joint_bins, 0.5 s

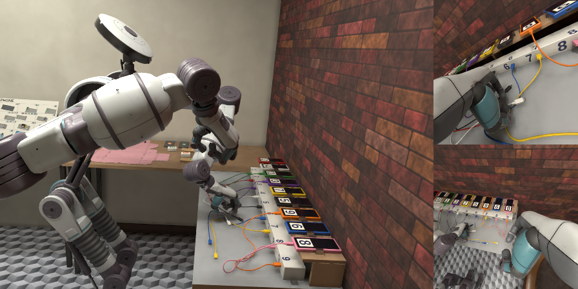R joints 146 100 -94 115 -68 94 -141, 450 -490 418, -35 49 -80, 90 -6 -43, 9, tips 24 37 133, 26 79 135, 8 54 93. L joints 117 5 -123 117 -131 94 -34, 552 -98 23, 10 4 -99, -91 -40 -11, 6, tips 24 -39 133, 26 -77 135, 8 -54 93. Torso joints 462. Base. Camera 435 -1366 707, 4 96 -28, 100 -2 6

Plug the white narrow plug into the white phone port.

128 128 128 128 128 128 128 19 128 128 128 128 128 128 128 128 128 126 129 132 121 135 121 122 6 129 125 126 129 131 126 128 128 127 128 128 128 128
